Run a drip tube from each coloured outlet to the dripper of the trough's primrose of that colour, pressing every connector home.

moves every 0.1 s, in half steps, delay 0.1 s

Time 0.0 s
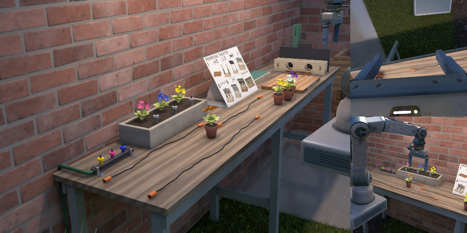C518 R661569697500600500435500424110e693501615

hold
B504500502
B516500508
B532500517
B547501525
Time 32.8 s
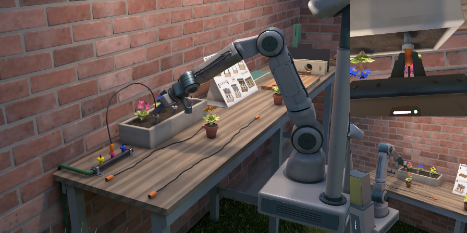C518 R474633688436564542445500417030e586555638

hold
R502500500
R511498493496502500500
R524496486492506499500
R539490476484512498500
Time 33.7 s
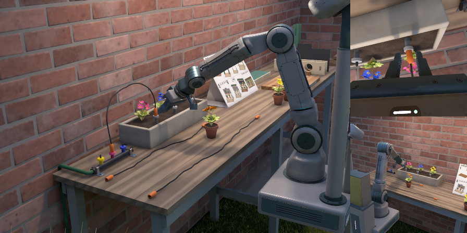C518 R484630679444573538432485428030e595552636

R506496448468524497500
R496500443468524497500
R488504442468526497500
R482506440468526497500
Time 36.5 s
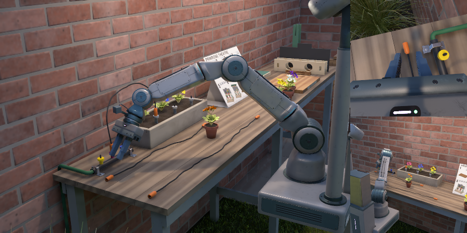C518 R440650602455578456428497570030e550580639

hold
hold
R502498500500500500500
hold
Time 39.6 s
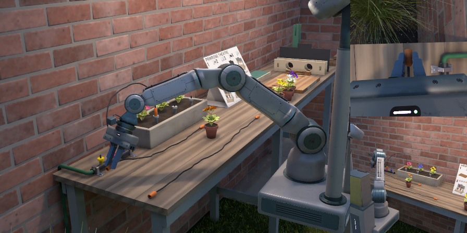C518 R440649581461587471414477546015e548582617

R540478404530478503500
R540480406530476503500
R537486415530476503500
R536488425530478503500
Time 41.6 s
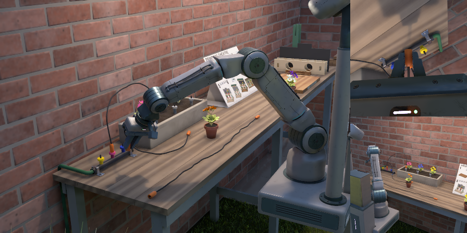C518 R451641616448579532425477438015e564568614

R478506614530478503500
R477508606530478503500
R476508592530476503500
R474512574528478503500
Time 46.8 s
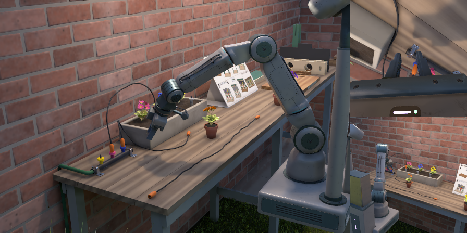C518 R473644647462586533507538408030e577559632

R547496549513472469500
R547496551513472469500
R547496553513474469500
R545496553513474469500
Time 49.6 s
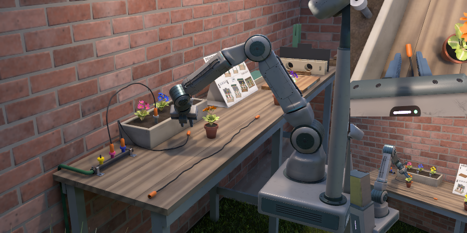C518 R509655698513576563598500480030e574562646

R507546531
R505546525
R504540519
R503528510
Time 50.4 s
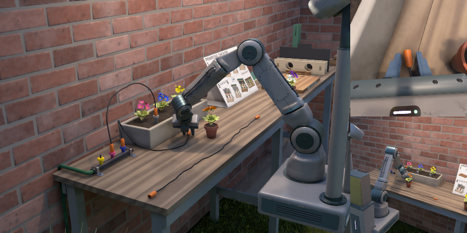C518 R510665703513576563598500480030e570566650

R500504500500500500470
hold
hold
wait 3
R500490500498504504500
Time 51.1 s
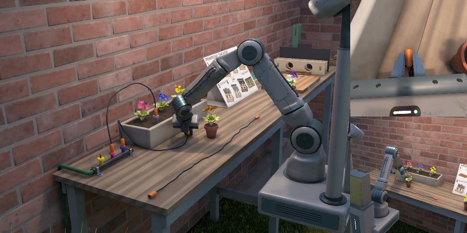C518 R510665702513576564598500480015e570566650

R500476500497508508500
R498454500496514516500
R496444496496520522500
R490440479495526528500
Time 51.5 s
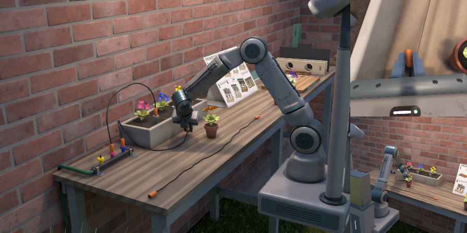C518 R509657702511579560594511469015e574563649

R486446464495528530500
R482452458495528530500
R486456464495530530500
R489462473495530532500
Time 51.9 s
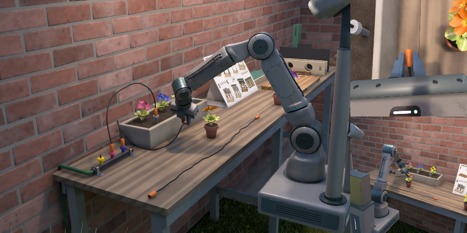C518 R506648695506583556584526452015e580559645

R490464479495528532500
R491468487495528532500
R491470493495528530500
R492472499495528530500
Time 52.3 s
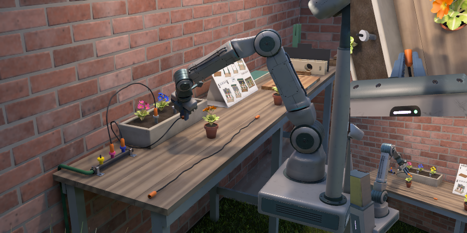C518 R505641692498585553565541436015e584556642

R494474503493530529500
R493476507493530531500
R493478509495528532500
R495478512495528530500
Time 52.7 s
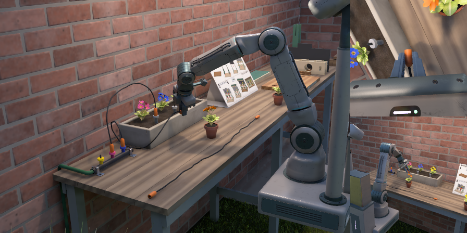C518 R503636693489586550538550422015e588555641

R495478513495528530500
R492480515495528532500
R494482517495528532500
R496480520495528532500
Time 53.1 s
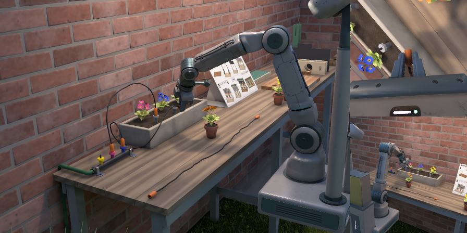C518 R502632696481585550510552415015e592554640

R496482522495528530500
R494484521495528530500
R493484523495530530500
R495484526495530532500
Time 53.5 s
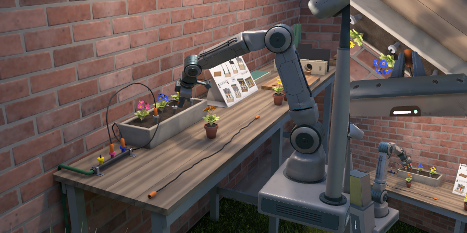C518 R501629700474582551486549414015e594553639

R495486526495528532500
R495488526495528532500
R493490525495528530500
R493492525495528530500
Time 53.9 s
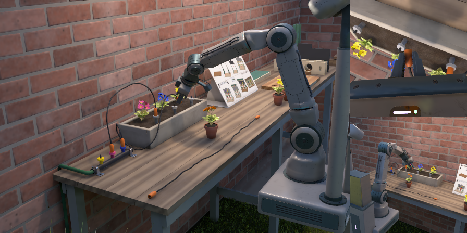C518 R500626706467577554456538419015e595552639

R493492525495528530500
R493494525495528532500
R491496527495528532500
R491500527495528532500
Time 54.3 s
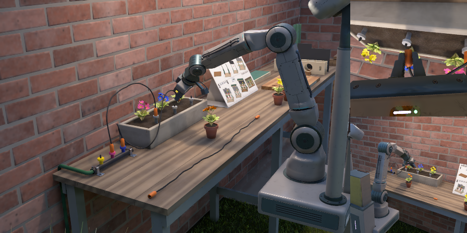C518 R498625711462572558437526427015e594553639

R491502527495530530500
R491504525495530530500
R489508525495528530500
R487514525495522526500
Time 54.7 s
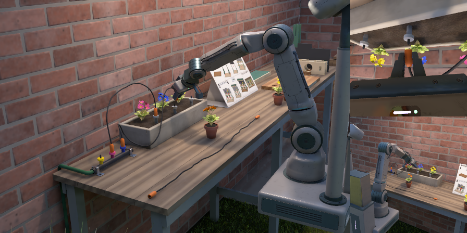C518 R496626716460566563420508441015e591554639

R488516523496516520500
R490510515497510510500
R497504508500504504500
hold
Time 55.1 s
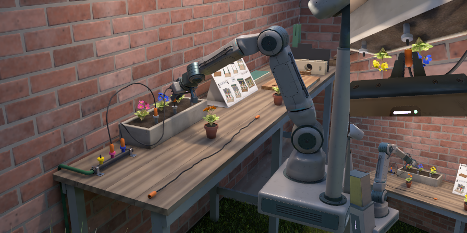C518 R494628719459564565415500447015e587555639

hold
R500500498
hold
hold
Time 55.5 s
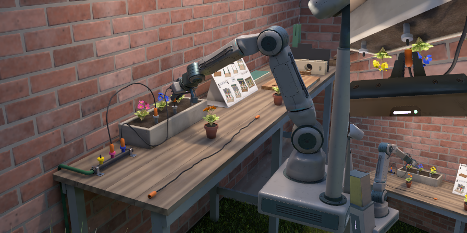C518 R494628719459564565415500447015e587555639

hold
hold
hold
hold
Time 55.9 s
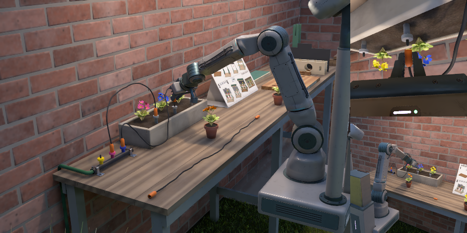C518 R494628719459564565415500447015e587555639

hold
R500510502
R500520502
R500528502
R500530500
R500534500496500498500
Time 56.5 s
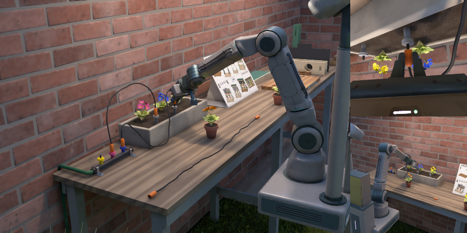C518 R494632719459563566415500447015e585556639

R498542500
R498546502492500495500
R498550502493500493500
R498544502
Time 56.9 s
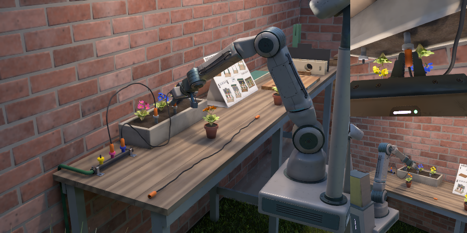C518 R494634719459564565415499447015e584556639

R498542502
R498528502494500495500
R500514502496500498500e505502511
R500504500
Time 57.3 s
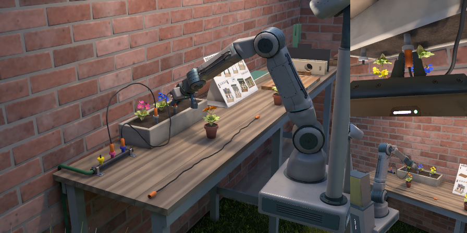C518 R494634719459564565415500447015e584556639

R500494500498500500500
R500492500500502500500
hold
hold
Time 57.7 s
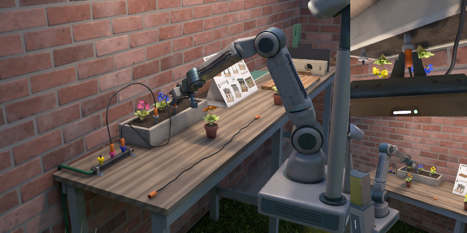C518 R494634719460564565415500447015e585556640

R500492500500500500515
hold
hold
R500502500
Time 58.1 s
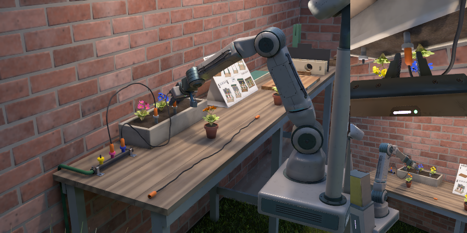C518 R494633719460564565415500448030e585556640

R500504498
R507500489500496498500
R514496477501492492500
R524490462502486484500
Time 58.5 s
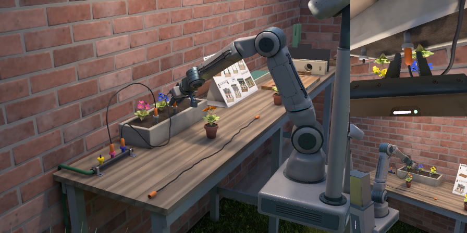C518 R496633717460565564416502445030e587555639

R531486455500480478500
R538482460499476472500
R543482474499476470500
R545484491501474468500
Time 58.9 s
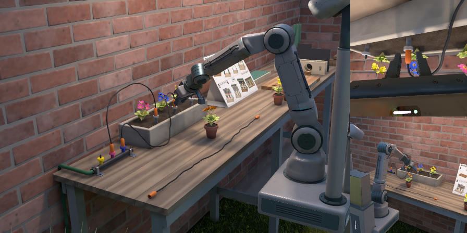C518 R502630710462571559425514435030e596552638

R550484503501472468500
R555486514499472468500
R556488522499474468500
R557490528499474468500
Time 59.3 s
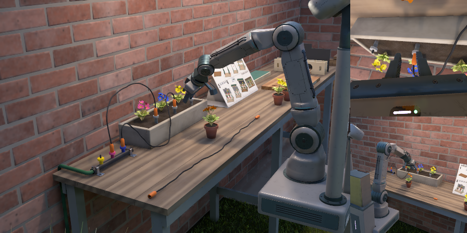C518 R512627711468578553443529423030e602551638

R559492532501474468500
R563496533501472468500
R565500533501472468500
R569502535499472470500
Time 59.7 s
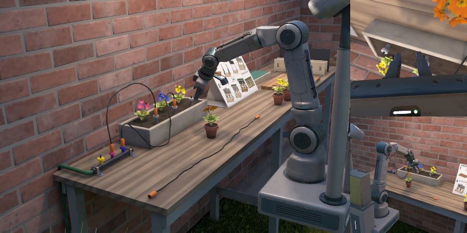C518 R526626718478585548469540414030e605550638

R573504534499474470500
R575508532501474468500
R575510530501474468500
R575514530501474468500
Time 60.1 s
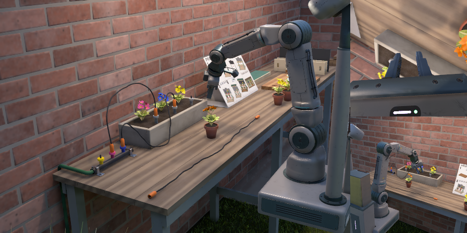C518 R540627725488589545495544410030e608550639

R575518528501474468500
R576520526501472468500
R576520526499474468500
R576520526499474468500
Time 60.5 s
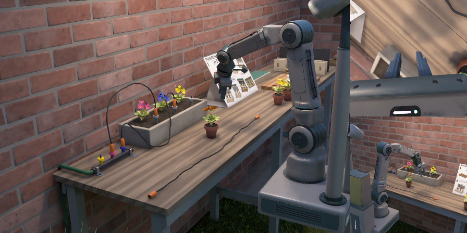C518 R554630729498590544518544412030e609550640

R574524524499474468500
R574524524501474470500
R572526524501474470500
R568526523501474468500
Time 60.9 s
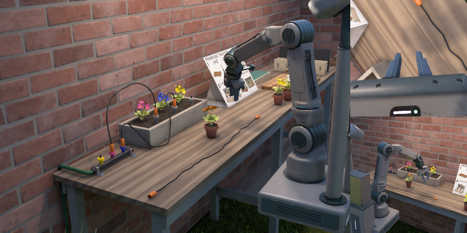C518 R571636735511589545545536418030e610550641

R564528521501472468500
R560528520501474468500
R558528518501474470500
R550528519499474470500
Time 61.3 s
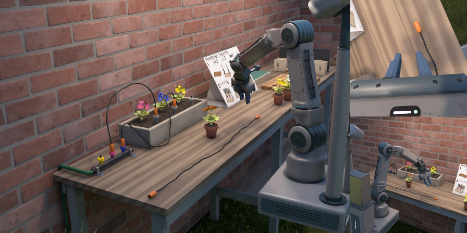C518 R583641739521585548566524429030e609550643

R546530517499474468500
R539532516501474468500
R531532513501474470500
R519532510501478476500
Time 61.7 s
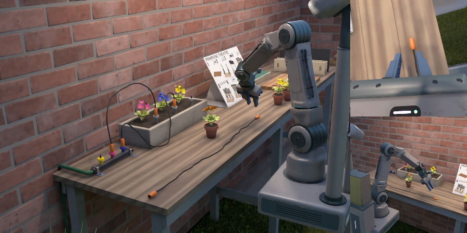C518 R590647742529580552580510441030e607551647

R509532509500484482500
R504522504501492490500
hold
hold
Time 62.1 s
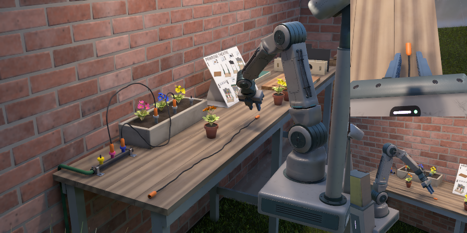C518 R593652744533577555586501449030e605552649

R500500500500500500500
hold
R503506506
R510518519500504500500
R515532530500506500500
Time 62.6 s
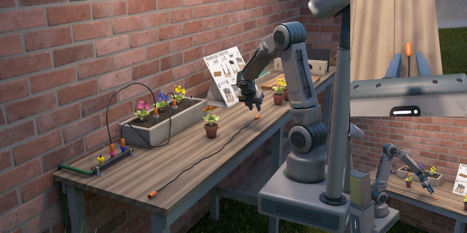C518 R593653744533577555586501449030e604553651

R515544532500506500500
R514546524500504500500
R510542517
R507532511
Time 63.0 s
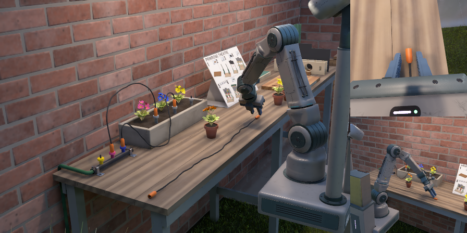C518 R596661750535577554584500446030e599557659

R505524507
R502516502
hold
R500504500
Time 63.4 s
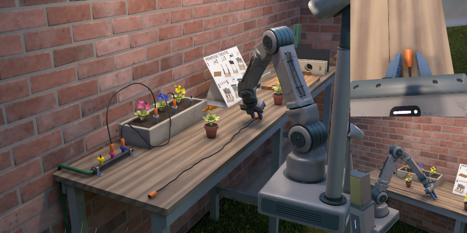C518 R597665751535576554584500446030e597558661

hold
R500504500500500500470
hold
hold
hold
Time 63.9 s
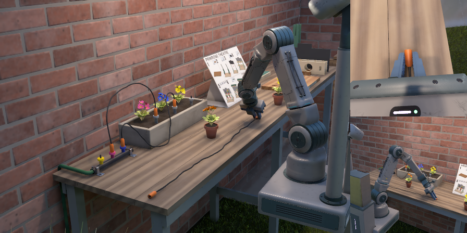C518 R597665751535576554584500445015e597558661

hold
hold
R498492502498502504500
R498476502497504508500
R498456500497508514500
